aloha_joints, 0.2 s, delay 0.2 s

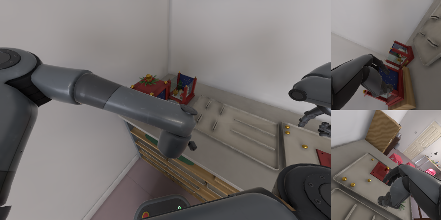R joints 74 134 -91 125 80 -101 141, 266 -626 158, 0 -3 -100, -72 -70 2, 42, tips 17 17 124, 26 76 125, 6 76 124, -13 41 67. L joints 103 30 -86 123 -149 97 -98, 456 -85 146, 61 21 -76, -74 48 -46, 17, tips 17 -23 124, 25 -69 125, 6 -44 75, -13 -40 67. Torso joints 542. Base. Camera 129 -15 517, 68 -13 -72, -18 -98 0
[1.794, 0.528, -1.498, 2.142, -2.606, 1.686, -1.713, 0.17, 0.017, -0.023, 0.124, 0.025, -0.069, 0.125, 0.006, -0.044, 0.075, -0.013, -0.040, 0.067, 1.291, 2.332, -1.590, 2.182, 1.389, -1.757, 2.467, 0.44, 0.017, 0.017, 0.124, 0.026, 0.076, 0.125, 0.006, 0.076, 0.124, -0.013, 0.041, 0.067, 0.542, 0.000, 0.000, 0.000]

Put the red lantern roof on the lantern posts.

[1.795, 0.527, -1.497, 2.141, -2.605, 1.687, -1.714, 0.17, 0.017, -0.023, 0.123, 0.025, -0.069, 0.125, 0.006, -0.044, 0.075, -0.013, -0.040, 0.066, 1.278, 2.363, -1.672, 1.997, 1.474, -1.759, 2.532, 0.44, 0.016, 0.018, 0.124, 0.026, 0.076, 0.125, 0.006, 0.076, 0.124, -0.013, 0.041, 0.067, 0.542, 0.000, 0.000, 0.000]
